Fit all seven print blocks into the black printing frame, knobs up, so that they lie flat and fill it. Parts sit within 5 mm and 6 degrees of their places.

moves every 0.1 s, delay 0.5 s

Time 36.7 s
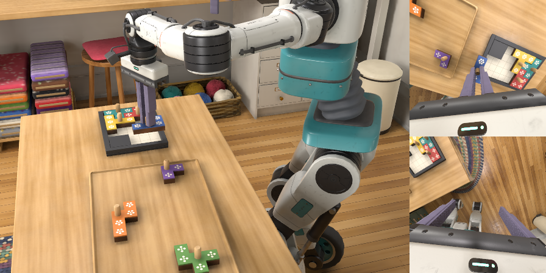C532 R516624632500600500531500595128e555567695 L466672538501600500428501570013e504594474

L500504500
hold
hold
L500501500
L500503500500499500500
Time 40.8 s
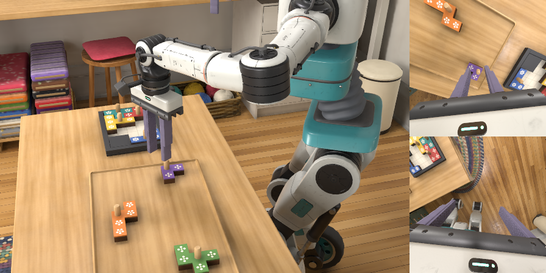C532 R516624631500600500531500595128e556567695 L477676505500600500428500569040e531599454

L516500451e531504499
L516501450e529503500
L516500450e526502501
L517500451e523503502
L516501452
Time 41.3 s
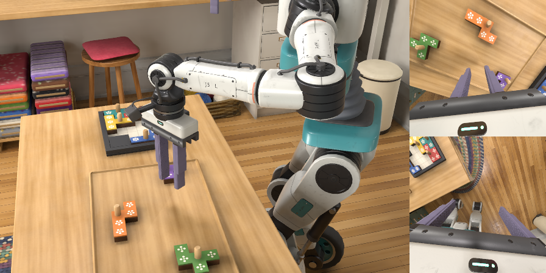C532 R516624631500600500531500595128e556567695 L487676475500600501428500569040e554603448

L514503456
L512505463
L509507474
L505507485
L502504493
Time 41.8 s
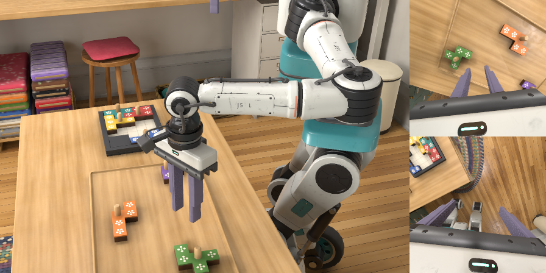C532 R516624631500600500531500595128e556567695 L495676451500600501428500569040e570605448

hold
hold
hold
L500510500
L500520500500500500488
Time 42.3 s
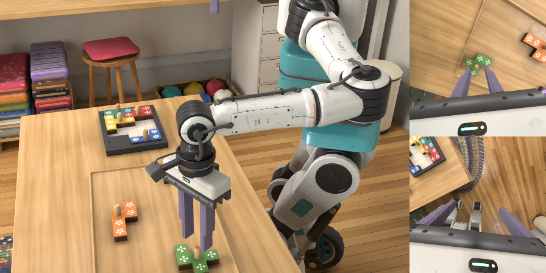C532 R516624631500600500531500595128e555567695 L501679433500600500428500569040e574605449

L500521500e498505500
L500515500e498505500
L500508500
hold
hold
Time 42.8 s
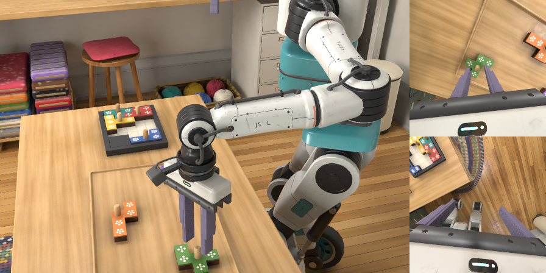C532 R516624632500600500531500595128e555567695 L501682433500600500428500569040e574605449

L500500500500500500472
hold
L500500500
hold
hold
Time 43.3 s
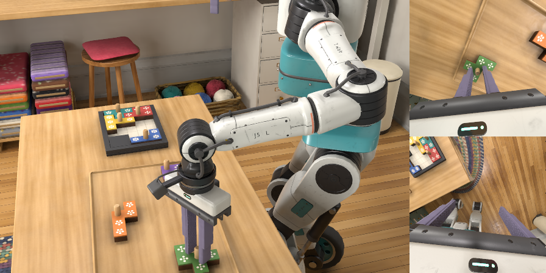C532 R516624631500600500531500595128e555567695 L501687433500600500428500569028e573606449

hold
L500492500
L500483500
L499475502
L498471506500501500500
L493474515500508500500
L489480525500516500500e493500499
L483488536500525500500e486500498
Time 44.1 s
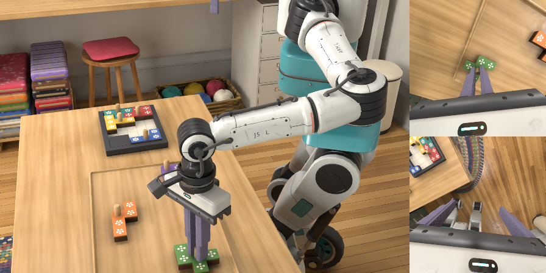C532 R516624631500600500531500595128e555567695 L501686433500600500428500569013e573606449

L479494544500532500500e481500498
L479498548500536499500
L479500548501536500500
L479501547501536500500
L478500547501536500500
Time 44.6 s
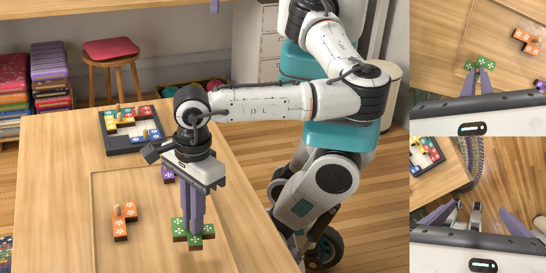C532 R516624631500600500531500595128e555567695 L498673439500600500437500578013e573605448

L478500548501536500500
L479500548500536500500
L479500548500536500500
L478499547501535500500
L478500547501535500500
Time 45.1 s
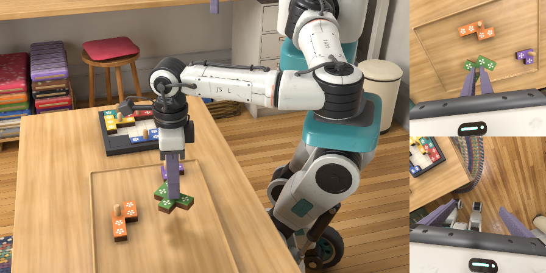C532 R516624631500600500531500595128e555567695 L487671464500600499498501600013e560603448

L479500547501536501500
L479500547501536501500
Re500501500 L479499547500536500500e459494524
L478499548500536500500e459493527
L478499548500535501500e462495529
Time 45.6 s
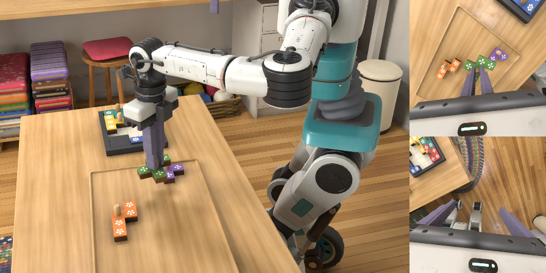C532 R516624631500600500531500595128e555567695 L475671491501600500562500579013e538599451

L479500547501535501500e464495533
L478500547501536501500
L478500547500536500500
L480500546500535500500
L482501540501530501500
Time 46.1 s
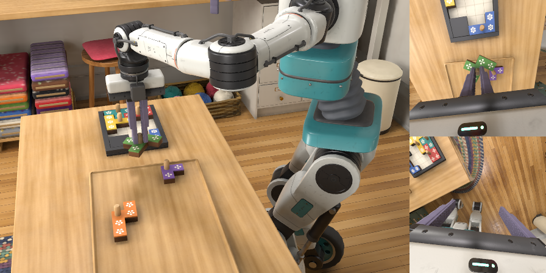C532 R516624631500600500531500595128e555567695 L463671517501600500598499521013e515597463

L485504531501523501500
L490511521501515501500
L494518513500508501500
L497521506
L499519502e498505504
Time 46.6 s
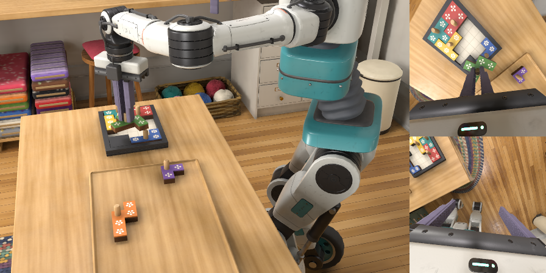C532 R516624632500600500531500595128e555567695 L451672543501600499589499455013e496595484

L500511500
hold
hold
L500500500
hold
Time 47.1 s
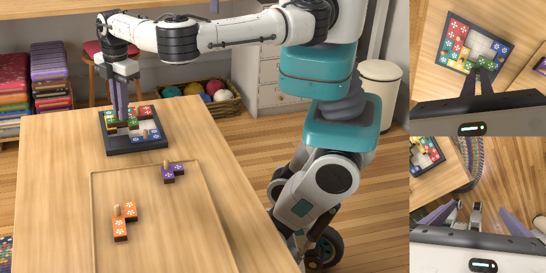C532 R516624631500600500531500595128e555567695 L447679553500600499575500434013e491599494

L500501500
L500502501
L500504501
L500506500
hold
L500501500
hold
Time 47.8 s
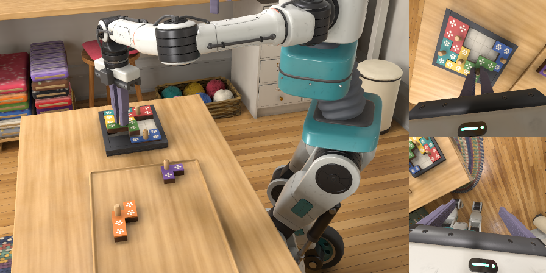C532 R516624631500600500531500595128e555567695 L446682554500600500575500434013e490599494

hold
L501504500
L501507500
L500507500
L499506500
hold
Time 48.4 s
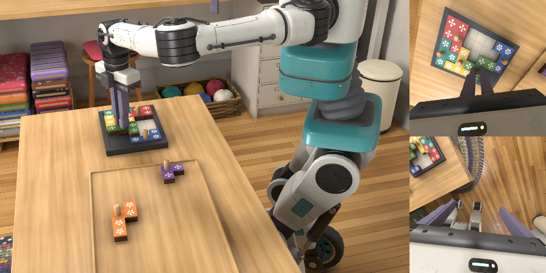C532 R516624631500600500531500595128e555567695 L447684554500600500575500434013e490600495

hold
hold
L500500499500500500510
hold
L500500500
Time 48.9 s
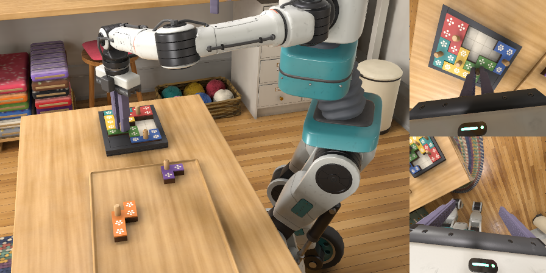C532 R516624631500600500531500595128e555567695 L447687554500600500575500434013e490602495

hold
hold
hold
L500494500
L500484500
L502477497
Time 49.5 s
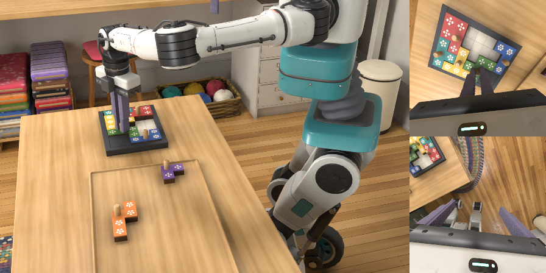C532 R516624631500600500531500595128e555567695 L446687554500600500575500434022e490602495

L507478491
L513483483500501499517
L520490473500502499500e516493471
L525495466500503500500e522494464
L528498462500504500500
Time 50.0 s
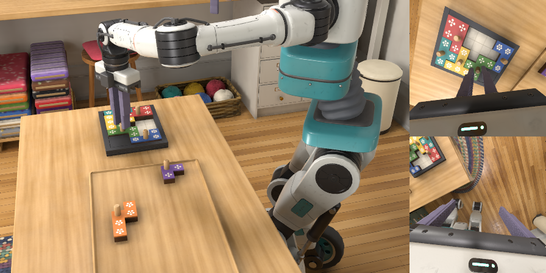C532 R516624631500600500531500595128e555567695 L447682554500600500575500434023e490601495

L529499461500504499500
L530500461500503499500
L530501461500504500500
L530501461500504499500
L527502463499503499500
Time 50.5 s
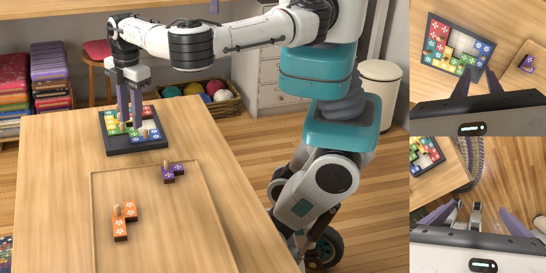C532 R516624632500600500531500595128e555567695 L455676542500600500574500432040e498597481

L524504467499503499500
L519507475500503499500
L512508484
L507506491
hold
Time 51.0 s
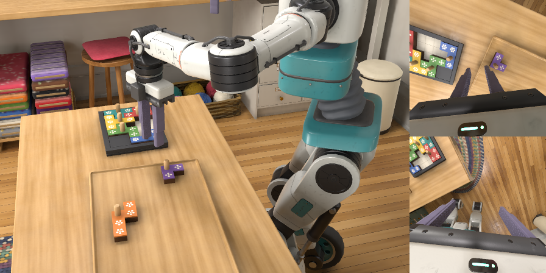C532 R516624631500600500531500595128e555567695 L473676519500600501568501427040e517598462

hold
hold
L500510500
L500519500500500500488
L500520500
